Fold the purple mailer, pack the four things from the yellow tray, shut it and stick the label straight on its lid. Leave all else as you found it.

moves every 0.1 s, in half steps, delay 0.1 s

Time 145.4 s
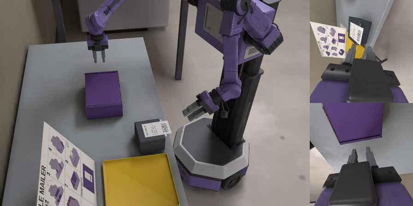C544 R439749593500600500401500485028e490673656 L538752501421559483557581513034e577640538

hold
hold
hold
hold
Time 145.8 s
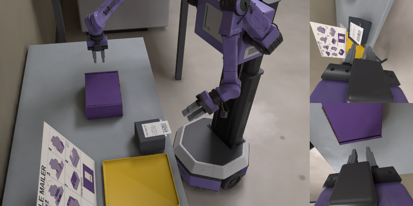C544 R439749593500600500401500486028e490673656 L538752501421559483557581513034e577640538

hold
L484516499496500518500
L473530498492500539500
L466544495488500554500
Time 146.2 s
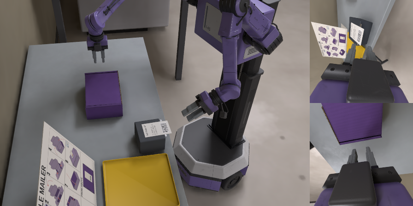C544 R439749594500600500401500485028e490673656 L537753501419555483554583512034e576641537

L464548489486500561500
L463546488486498558500
L463542488488498551500
L459530488492498536500
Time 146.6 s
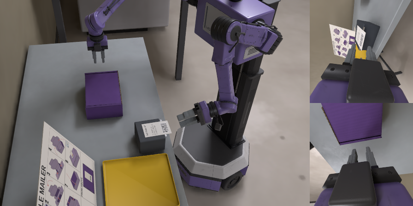C544 R439749593500600500401500485028e490673656 L530760500406527481526596506034e569660522

L452520489494498522500
L444512489
L444508489
L458504491
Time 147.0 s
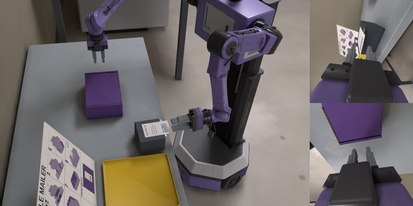C544 R439749593500600500401500486028e490673656 L523763498403514479514599503034e566672517

L476502495500500500466
hold
hold
hold
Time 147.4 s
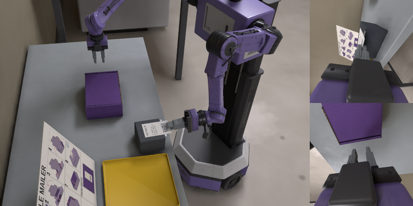C544 R439749593500600500401500485028e490673656 L519763498403514479513599503000e566673518

hold
hold
L506482501
L508460504e514458505
L499436518e518432517
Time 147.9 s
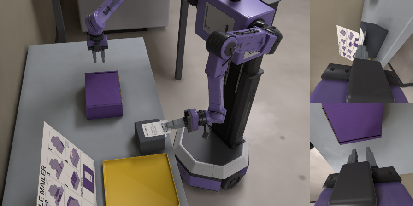C544 R439749593500600500401500485028e490673656 L519763498403513479513599503000e566672518

L484428535
L453442560500502497500
L427464582
L409482598502504496500
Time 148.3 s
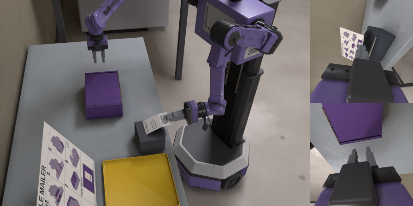C544 R439749593500600500401500485028e490673656 L517753502403514479514599503000e568662521

L401490604502504496500e484486545
L400492607501504494500e484490542
L402492606e484494539
L402490606501502494500
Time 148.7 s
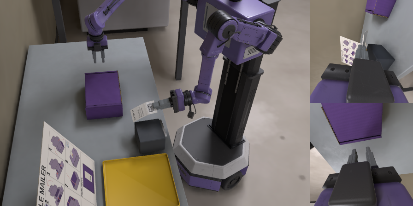C544 R439749593500600500401500486028e490673656 L502751517403517481516599503000e566659529

L400488607
L400488607502504496500e482508536
L400488607502504496500e485518514
L400488607501504494500e484526509
